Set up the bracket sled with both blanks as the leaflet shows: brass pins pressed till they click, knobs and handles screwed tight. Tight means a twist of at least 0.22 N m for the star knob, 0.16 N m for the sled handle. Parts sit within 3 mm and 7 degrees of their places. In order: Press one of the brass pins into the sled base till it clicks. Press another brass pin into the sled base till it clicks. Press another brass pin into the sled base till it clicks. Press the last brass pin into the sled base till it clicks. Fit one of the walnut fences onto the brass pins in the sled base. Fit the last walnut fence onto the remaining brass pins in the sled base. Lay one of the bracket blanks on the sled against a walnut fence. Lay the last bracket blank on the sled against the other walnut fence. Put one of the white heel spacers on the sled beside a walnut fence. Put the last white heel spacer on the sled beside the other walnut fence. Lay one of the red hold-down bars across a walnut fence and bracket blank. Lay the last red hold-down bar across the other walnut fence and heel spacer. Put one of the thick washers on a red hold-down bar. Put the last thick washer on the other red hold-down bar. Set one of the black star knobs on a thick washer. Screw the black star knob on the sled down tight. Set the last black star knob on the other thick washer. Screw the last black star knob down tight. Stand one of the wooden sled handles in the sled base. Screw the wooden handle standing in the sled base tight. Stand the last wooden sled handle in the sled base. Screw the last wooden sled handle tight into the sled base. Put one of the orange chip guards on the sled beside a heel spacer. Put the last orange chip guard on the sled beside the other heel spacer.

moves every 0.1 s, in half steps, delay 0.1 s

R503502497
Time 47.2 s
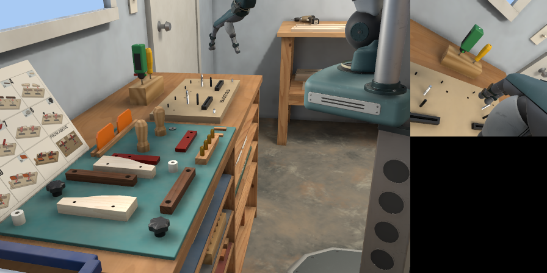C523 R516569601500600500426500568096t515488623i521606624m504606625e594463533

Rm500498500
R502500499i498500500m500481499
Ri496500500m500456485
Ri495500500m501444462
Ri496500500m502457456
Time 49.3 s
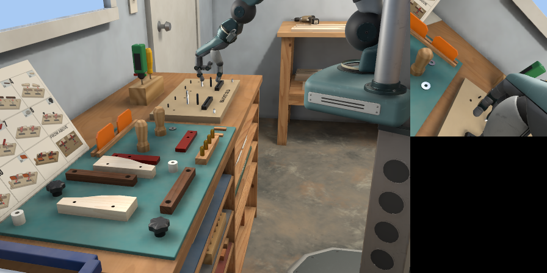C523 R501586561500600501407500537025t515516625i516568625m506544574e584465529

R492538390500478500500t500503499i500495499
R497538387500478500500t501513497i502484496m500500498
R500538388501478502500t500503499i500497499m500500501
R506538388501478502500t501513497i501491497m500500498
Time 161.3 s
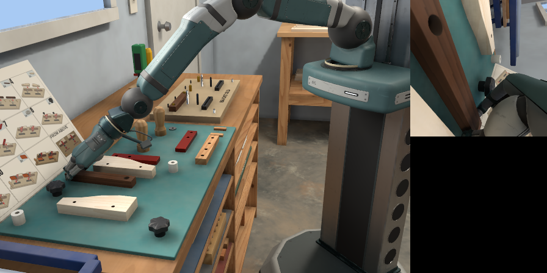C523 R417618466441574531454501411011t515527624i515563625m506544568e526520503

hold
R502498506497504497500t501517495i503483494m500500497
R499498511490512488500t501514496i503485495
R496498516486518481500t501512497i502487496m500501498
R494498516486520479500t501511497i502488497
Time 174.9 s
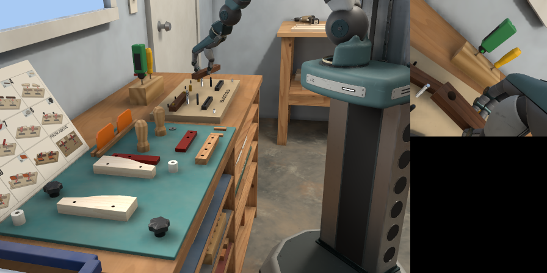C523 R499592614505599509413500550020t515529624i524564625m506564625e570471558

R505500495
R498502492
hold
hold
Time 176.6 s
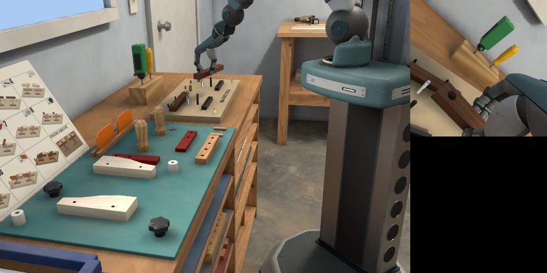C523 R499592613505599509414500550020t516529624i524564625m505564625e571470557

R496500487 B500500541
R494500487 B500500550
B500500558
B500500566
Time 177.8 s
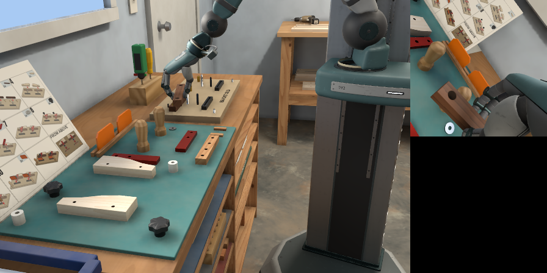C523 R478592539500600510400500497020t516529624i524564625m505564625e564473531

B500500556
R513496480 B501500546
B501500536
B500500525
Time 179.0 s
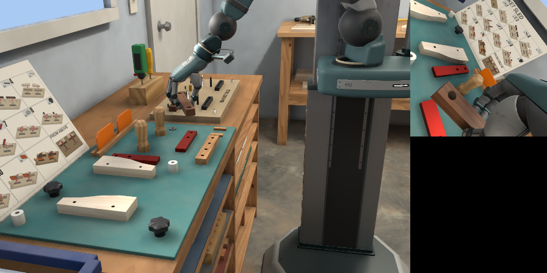C523 R485592522497599510403500474020t516529624i524564625m505564625e575470533

B439500499
B436500500
Rt502530488i498483494 B435500500
B437500500
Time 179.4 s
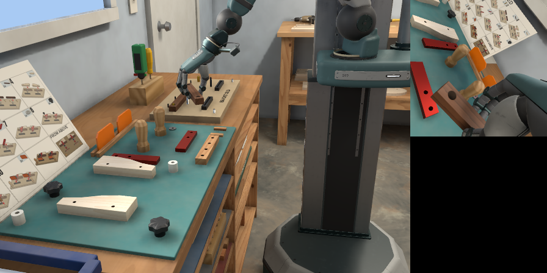C523 R491592548497599510403500474020t516529624i524564625m505564625e581470559

B439500500
B445500500
B453500500
B463500500
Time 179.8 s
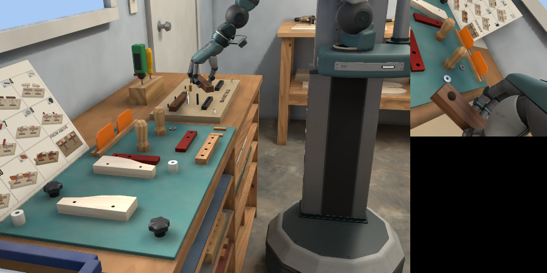C523 R497592571497600509403500474020t515529624i524564625m505564625e586471585

B473500501
B483500501
hold
hold
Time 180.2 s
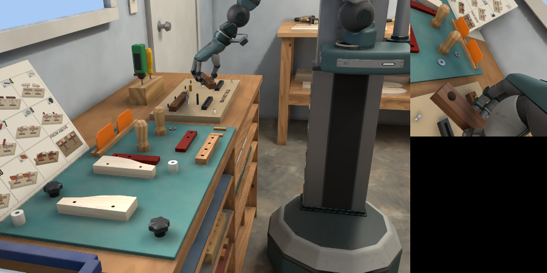C523 R500593585498600510403500475020t515529624i524564625m505564625e586473597

hold
hold
hold
hold
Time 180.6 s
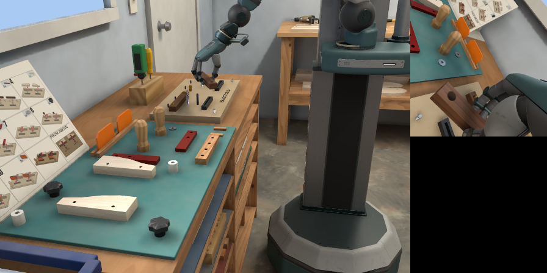C523 R500593584497599510403500475020t515529624i524564625m505564625e586473597

hold
hold
hold
R487496529500506500500
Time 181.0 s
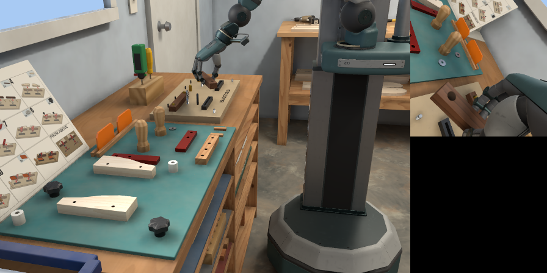C523 R501592584497599510403500474020t515529624i524564625m505564625e586473597

R471494558500514500500
R463492577500518500500
R466492586500518500500
R468494592501518502500
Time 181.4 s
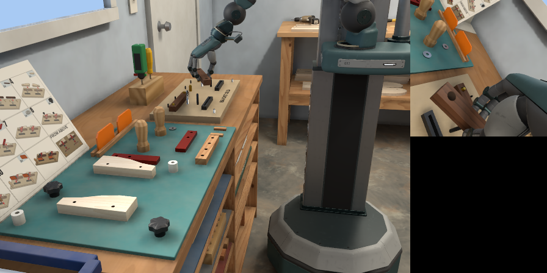C523 R496591595498599510401500483020t515529624i524564625m505564625e584474600

R471496595501518502500
R476498598500520500500
R478502600500520500500
R482510600501518502500
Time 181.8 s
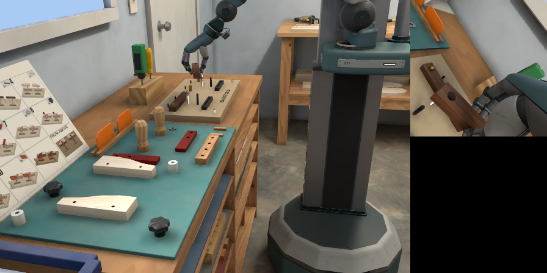C523 R490590612499599510400500495020t515529624i524564625m505564625e581476607

R486518599502518501500
R491530594502516501500t504530488i497483494
R495540587501516502500
R498546573500514500500
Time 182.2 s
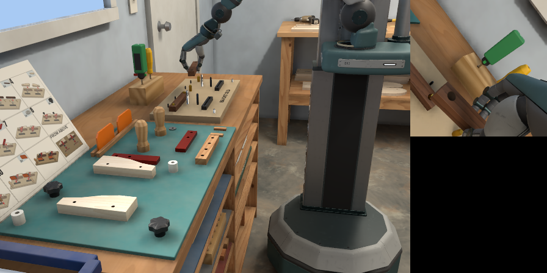C523 R486594635500599510401499511020t515529624i524564625m505564625e576480615

R501544562502510499500
R501538549502508501500
R501528535501506502500
R502514520
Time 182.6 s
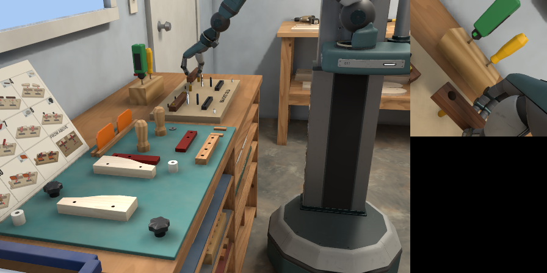C523 R486603647501599510402499519020t515529624i523564625m505564625e571487622

hold
hold
hold
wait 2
R499500502500500500500
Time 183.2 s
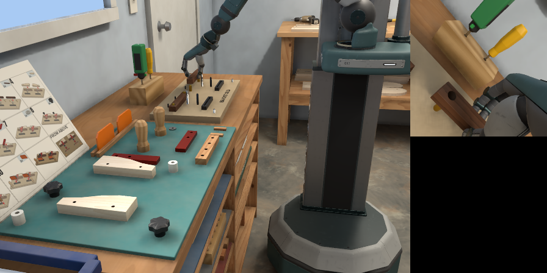C523 R486606651501599510402499521020t515529624i523564625m505564625e571488623

R498500507
R498500509
hold
R501498502500500500500
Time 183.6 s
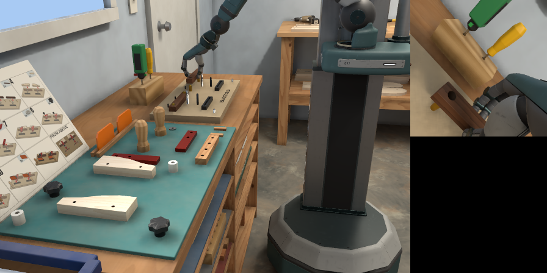C523 R486606652501599511402499521020t515529624i523564625m505564625e570489624

hold
R500500500
hold
R499506498
R499508498499498498500
R498506499
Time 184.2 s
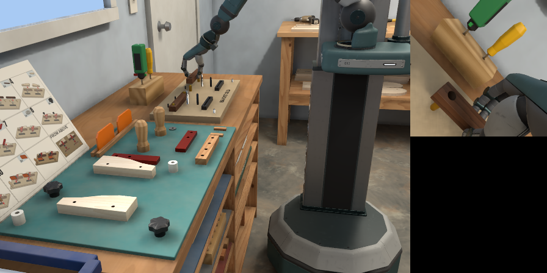C523 R486606652501599511402499521020t515529624i523564625m505564625e570489624

hold
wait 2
R501498502
hold
R502498501
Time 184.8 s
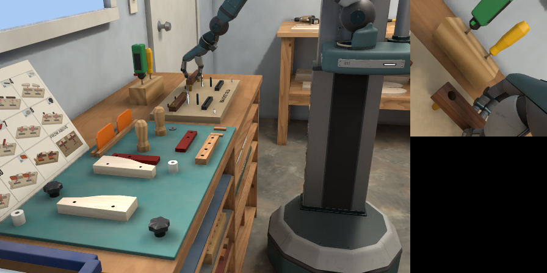C523 R485607652502599511402500520020t515529624i523564625m505564625e570490624

R502498501500500500500
hold
R500500500
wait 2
R498500499
hold
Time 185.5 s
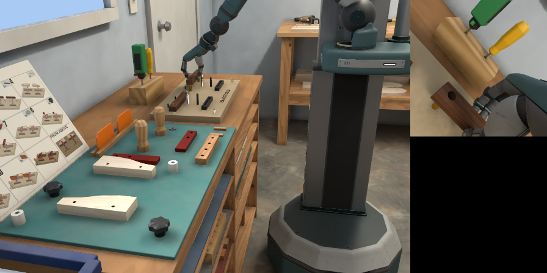C523 R486607652502599511402500520020t515529624i523564625m505564625e570489624

hold
hold
R501502502
R500506500
R500508500t503529488
